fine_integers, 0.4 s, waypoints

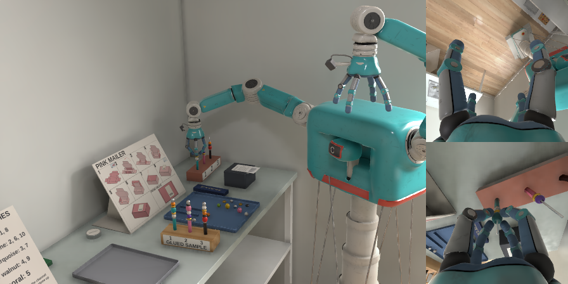R 291 -756 954, -1 0 -100, -85 52 1, 20, tips 0 -16 123, 16 0 123, 0 17 123, -17 0 122. L 401 290 1399, 1 0 -100, 25 -97 1, 126, tips 0 73 123, 73 0 123, 0 -73 123, -73 0 123. Base. Camera 1399 1105 1713, -52 -80 -31, -83 55 -4
29087,-75598,95426,15343,-27342,-83,2010,0,-1647,12289,1616,0,12278,0,1703,12255,-1675,0,12250,40138,28978,139897,31104,3980,148,12610,0,7271,12312,7280,0,12308,0,-7279,12309,-7279,0,12309,0,0,0

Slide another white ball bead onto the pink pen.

29147,-75603,95809,15438,-27301,-81,2490,0,-1887,12325,1916,0,12278,0,1913,12313,-1916,0,12307,40118,28971,139912,31113,3885,55,12610,0,7273,12311,7281,0,12308,0,-7280,12308,-7280,0,12308,-18,5,-14
